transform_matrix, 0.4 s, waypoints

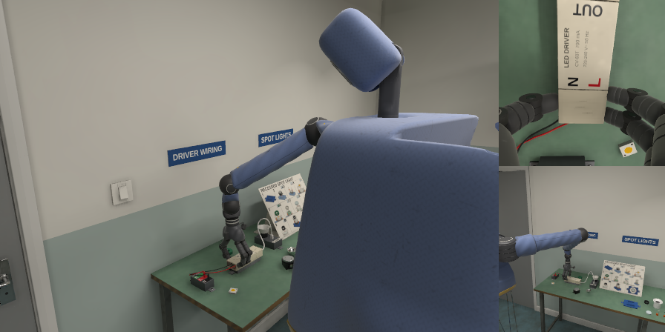R 811 -152 844, -5 -1 -100, -98 -18 5, 52, tips 0 -37 166, 15 37 166, -15 37 166. Base. Camera -299 621 1584, 77 -60 -22, -62 -79 -2
matrix: 0.177 -0.983 -0.049 0.811 -0.984 -0.176 -0.014 -0.152 0.005 0.051 -0.999 0.844; gripper: 0.052; thumb: 0.000 -0.037 0.166; index: 0.015 0.037 0.166; middle: -0.015 0.037 0.166
base: 0.000 0.000 0.000

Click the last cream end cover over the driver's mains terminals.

matrix: 0.175 -0.984 -0.038 0.811 -0.985 -0.175 -0.013 -0.152 0.007 0.039 -0.999 0.847; gripper: 0.039; thumb: 0.000 -0.036 0.165; index: 0.015 0.036 0.166; middle: -0.015 0.036 0.167
base: 0.001 0.000 -0.001
